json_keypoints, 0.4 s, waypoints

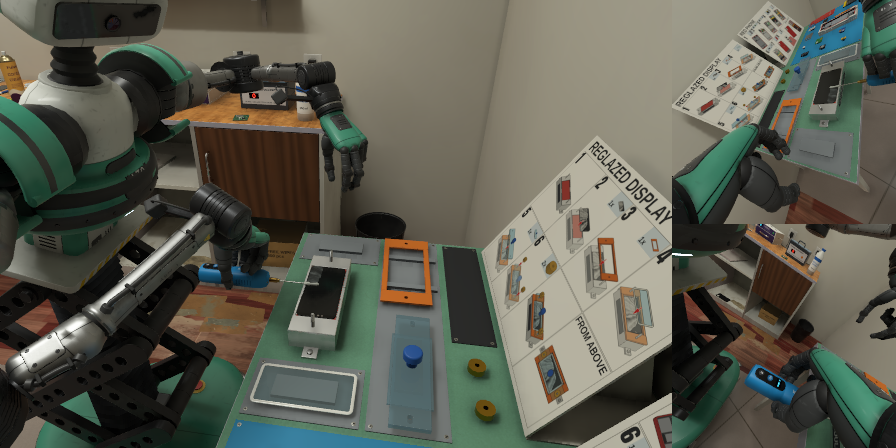R 327 -65 40, -14 0 -99, -1 100 0, 26, tips 15 27 124, 23 69 125, 6 69 125, -9 33 87, -21 39 94. L 481 184 122, 1 0 -100, -70 71 -1, 42, tips 15 -18 124, 24 -75 125, 6 -76 125, -10 -40 66, -21 -39 60. Base. Camera 595 -656 513, -12 85 -51, 99 15 1
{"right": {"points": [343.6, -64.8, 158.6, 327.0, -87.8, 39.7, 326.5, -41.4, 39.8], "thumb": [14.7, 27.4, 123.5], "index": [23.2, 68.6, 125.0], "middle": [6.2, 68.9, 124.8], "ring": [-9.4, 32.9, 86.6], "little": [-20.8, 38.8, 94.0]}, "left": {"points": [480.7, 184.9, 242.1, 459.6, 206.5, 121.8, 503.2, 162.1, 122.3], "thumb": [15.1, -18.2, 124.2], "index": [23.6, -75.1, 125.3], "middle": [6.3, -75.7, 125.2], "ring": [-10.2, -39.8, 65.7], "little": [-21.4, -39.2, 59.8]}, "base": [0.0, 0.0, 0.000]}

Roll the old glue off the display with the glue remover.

{"right": {"points": [344.2, -62.7, 157.4, 325.6, -78.2, 38.8, 325.2, -47.0, 38.9], "thumb": [18.2, 53.1, 114.5], "index": [22.2, 55.5, 121.4], "middle": [5.9, 56.1, 120.5], "ring": [-10.0, 38.7, 94.8], "little": [-18.8, 38.8, 93.6]}, "left": {"points": [481.0, 185.0, 241.9, 459.7, 206.8, 121.7, 503.6, 162.0, 122.1], "thumb": [15.1, -18.9, 124.1], "middle": [6.3, -75.8, 125.1], "ring": [-10.2, -39.8, 65.6], "little": [-20.5, -38.5, 59.4]}, "base": [0.0, -0.1, 0.000]}
